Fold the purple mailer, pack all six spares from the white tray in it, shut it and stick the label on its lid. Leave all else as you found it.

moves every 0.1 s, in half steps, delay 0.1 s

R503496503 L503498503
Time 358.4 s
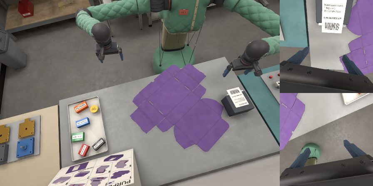C565 R445692388500600500400500493110e388691487 L622710366500600500400500492110e718704429

hold
L501498502
R501498502
Re502494493 Le495500497
hold
Re500488497 Le497496497
Re500488497 Le496496495
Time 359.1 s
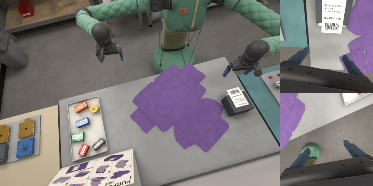C565 R445692388500600500400500493110e388690487 L621709365500600500400500492110e718704429

Re500484497 Le497492497
Re500484497 Le495496497
Re500484497 Le496496498
Re502480496
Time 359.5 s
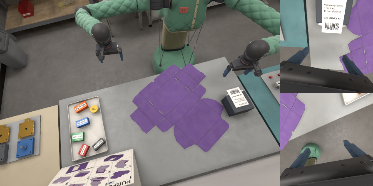C565 R445692388500600500400500493110e388687489 L622710366500600500400500492110e719702430

Re500480500 L503500503e497490500
Re500478500 Le497488500
Re500474500 Le497486500
Re500474500 Le497488500
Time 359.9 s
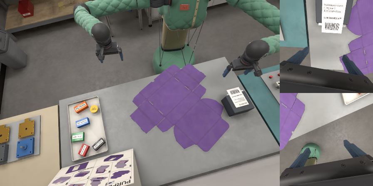C565 R445692388500600500400500492110e387683490 L622710366500600500400500492110e720699431

Re500474500 Le497488500
Re500472500 L501498502e497486500
R503498503e500474500 Le497486500
Re500474497 Le497486500
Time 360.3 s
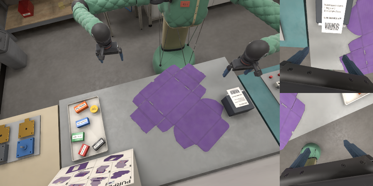C565 R445693388500600500400500492110e386678493 L622710366500600500400500492110e721696432

Re500474497 Le496486501
Re499466498 Le496484501
Re500460500 Le497482503
Re500460500 Le497480503
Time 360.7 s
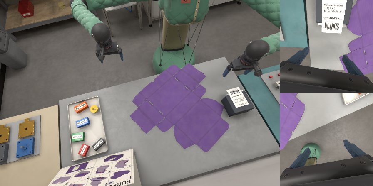C565 R445693388500600500400500493110e386672494 L621710366500600500400500492110e722692433

Re500462500 Le497480503
Re500460497 Le496478501
Re500460497 Le496478501
Re502462496 Le496480501
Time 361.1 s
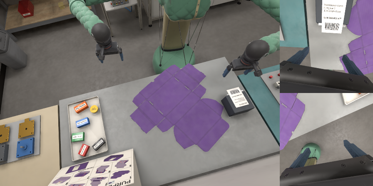C565 R445693388500600500400500493110e385663497 L621710366500600500400500492110e723687434

Re500464494 Le496480501
Re502464493 Le496480501
Re502466493 Le494482500
Re502468493 Le494484500
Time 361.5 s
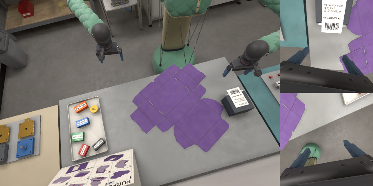C565 R445693388500600500400500493110e385655498 L621710366500600500400500493110e723682436

Re502470490 Le493486501
Re502466490 Le493482501
Re502462490 Le493478501
Re502460490 Le493478501
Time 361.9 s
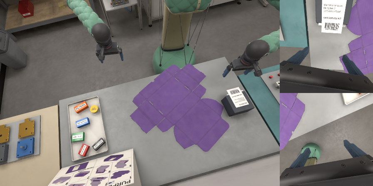C565 R445693388500600500400500493110e385648499 L621710366500600500400500492110e723678437

Re504460489 Le493478501
Re502462487 Le493478501
Re502464487 Le492478499
Re504462486 Le492478499
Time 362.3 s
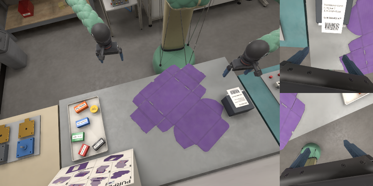C565 R445693388500600500400500493110e384640500 L622710366500600500400500492110e724672438

Re504464486 Le492480499
Re504468486 Le492482499
R501494502e504468483 Le492480499
Re504468483 Le489482499
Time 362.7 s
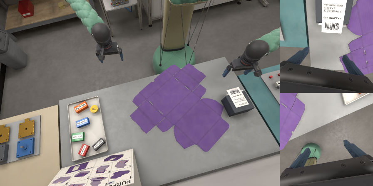C565 R445693388500600500400500493110e384632500 L621710366500600500400500492110e724667440

Re504464483 Le489478499
Re504462483 Le489478499
Re506464482 Le489478499
Re504464480 Le489478499
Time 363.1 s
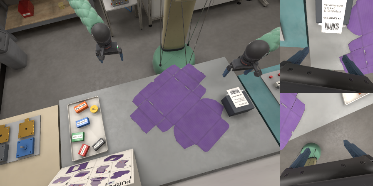C565 R445692388500600500400500493110e385624499 L621710366500600500400500492110e723662441

Re504466480 Le489478499
Re504470480 Le489482499
Re504476480 L503496503e489484496
Re504478480 Le489486496
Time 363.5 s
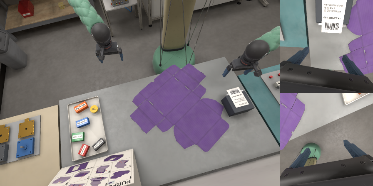C565 R445693388500600500400500493110e385617498 L621710366500600500400500492110e723657442

R503494503e506480482 Le489488496
Re506482482 Le489488496
Re506484482 Le488490495
Re504486480 Le488492495
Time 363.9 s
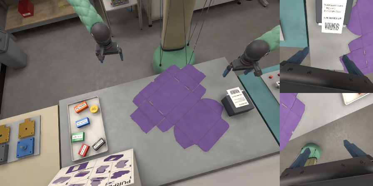C565 R445692388500600500400500493110e385612498 L622710366500600500400500492110e722654443

hold
Re506492482 Le489494494
L501496502
Re506492482 Le489494494
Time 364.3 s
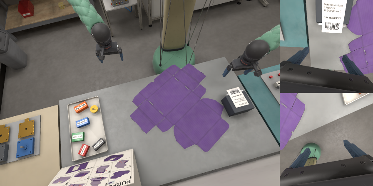C565 R445693388500600500400500493110e385610497 L622710366500600500400500492110e722652443

hold
L501494502
hold
hold
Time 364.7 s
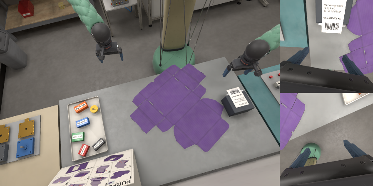C565 R445693388500600500400500493110e385608497 L621710366500600500400500492110e722651443

hold
hold
B500497502
B499491506
B498485510
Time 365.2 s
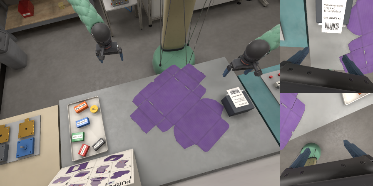C565 R445692387500600500400500492110e385608496 L622710366500600500400500492110e722651443

B497479514
B496473518
R500496503 B496468522
B495463524
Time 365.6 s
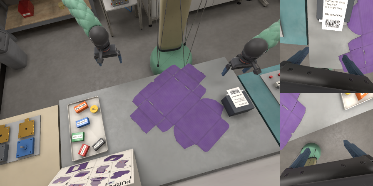C565 R443692382500600500401500488110e379608490 L620710369500600500401500488110e717651449

B495459527
B495455530
B494452532
B494448535
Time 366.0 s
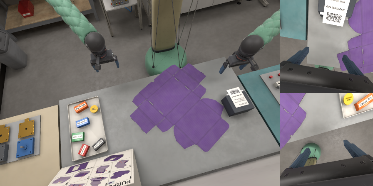C565 R439692373500600500402500480110e367608475 L617710373500600500402500480110e708651461

B494446536
B494445536
B493443537
B493445537
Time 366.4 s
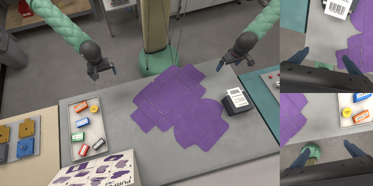C565 R436692360500600500405500470110e354608454 L613710379500600500405500469110e694651476

B494445537
B494447536
B494448534
B494451533
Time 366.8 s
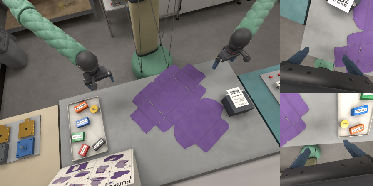C565 R434692346500600500409500460110e343608431 L608710384500600500409500460110e679651489

B495453531
B495458528
B495461526
B496467522
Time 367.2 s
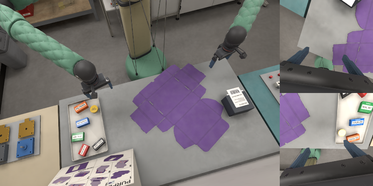C565 R433692335500600500412500452110e335608411 L603710388500600500412500452110e664651499

B497472518
B497479514
B498484511
B499490507
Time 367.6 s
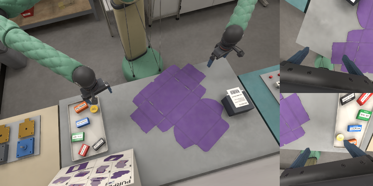C565 R434692329500600500415500448110e331608399 L601710390500600500415500448110e655651505

hold
hold
hold
hold
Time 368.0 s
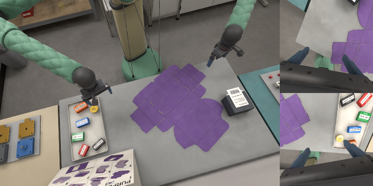C565 R434692328500600500415500447110e330608396 L601710390500600500415500447110e653651506

R500498503
R505498506502502496500
R514496509502506493500
R522494516505510490500
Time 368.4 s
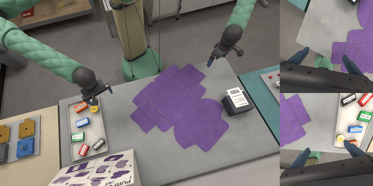C565 R435692328502600501415502448110e330608396 L600710390500600500415500447110e653651506

R531492521507512486500
R538490523508516482500
R545488527511520480500
R549486529513522478500
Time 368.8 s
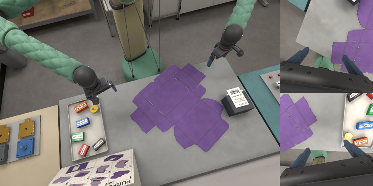C565 R441691332512599505411514457110e330608396 L600710390500600500415500447110e653651506

R557482532515526474500
R563476533518530471500
R567470534523534469500
R571462536528538468500
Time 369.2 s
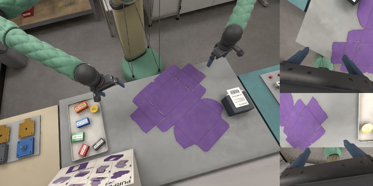C565 R453688338532594512409534478110e330609397 L600710390500600500415500447110e653651506

R574456536531540468500
R576450535534542465500
R577442531541548465500
R572436525545550466500
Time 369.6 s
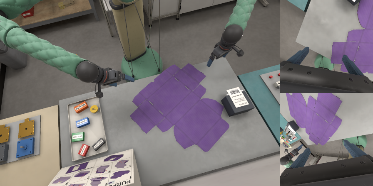C565 R469679344558580519418556515110e330609397 L600710390500600500415500447110e653651506

R572428519549552465500
R568424515555552466500
R563420506561554466500
R556418497565556468500
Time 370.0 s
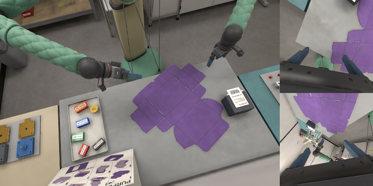C565 R483665347581556518447557563110e329609397 L600710390500600500415500447110e653651506

R547420491569556469500
R540424481573556468500
R530430474577554470500
R524436466583556470500
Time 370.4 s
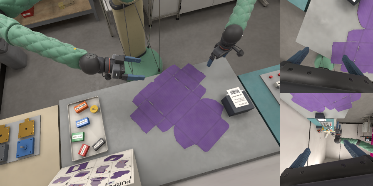C565 R493650344595530503490522597110e329609398 L600710390500600500415500447110e653651506

R514446461586556471500
R506460458587554472500
R497472457588554474500
R490486458590552475500
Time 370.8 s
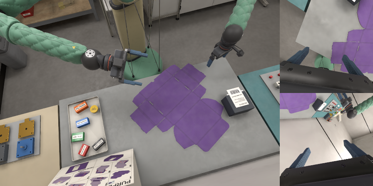C565 R495640335596516479526459588110e328609399 L600710390500600500415500447110e653651506

R485502458591552477500
R483518456592554478500
R482534455592558478500
R481550453594562480500
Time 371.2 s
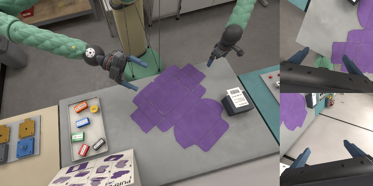C565 R492642325586522455538412529110e328609399 L600710390500600500415500447110e653651506

R481562453589562484500
R483566456585564487500
R484570466577562491500
R486572475573562492500e548536455
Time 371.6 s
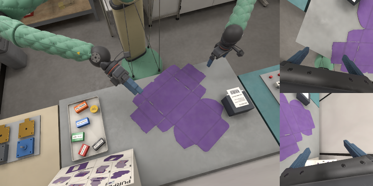C565 R488656315566547442523413456110e333612394 L600710390500600500415500447110e653651506

R486568483567560495500e551534455
R486568496564558497500e554532456
R487558506557554501500
R489554518555554502500
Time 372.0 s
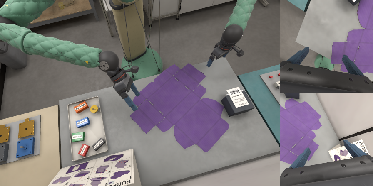C565 R484671312545572447491445417110e341617386 L600710390500600500415500447110e653651506

R490548525552552505500
R491542529546548507500
R492538533543544510500
R492530536538540510500e543530473
